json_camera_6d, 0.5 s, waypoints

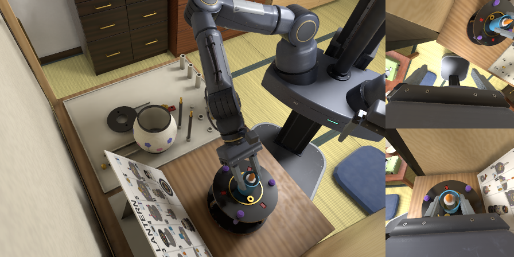R 156 142 752, 34 91 24, -84 41 -36, 46. L 409 48 642, -7 58 81, -83 -48 28, 110. Base. Camera 861, 7 -58 -81
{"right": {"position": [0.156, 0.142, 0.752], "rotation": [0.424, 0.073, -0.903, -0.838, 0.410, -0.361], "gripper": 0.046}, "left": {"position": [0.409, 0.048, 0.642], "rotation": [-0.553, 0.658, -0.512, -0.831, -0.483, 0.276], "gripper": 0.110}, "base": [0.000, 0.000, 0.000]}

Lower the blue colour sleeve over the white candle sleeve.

{"right": {"position": [0.156, 0.145, 0.758], "rotation": [0.424, 0.074, -0.903, -0.838, 0.410, -0.360], "gripper": 0.056}, "left": {"position": [0.409, 0.048, 0.642], "rotation": [-0.552, 0.657, -0.513, -0.831, -0.483, 0.276], "gripper": 0.110}, "base": [0.000, 0.000, 0.000]}
